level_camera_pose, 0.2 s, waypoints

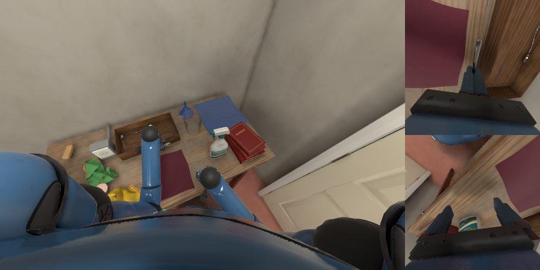R 34 702 212, 3 95 31, -99 0 12, 94. L -249 695 381, -12 96 25, -39 -28 88, 5. Base. Camera 790, 0 83 56, 100 0 0
R508675303503595531401500512094 L438674345488596525461472588005 B500500500

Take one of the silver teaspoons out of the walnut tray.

L442678338492598518462480590000
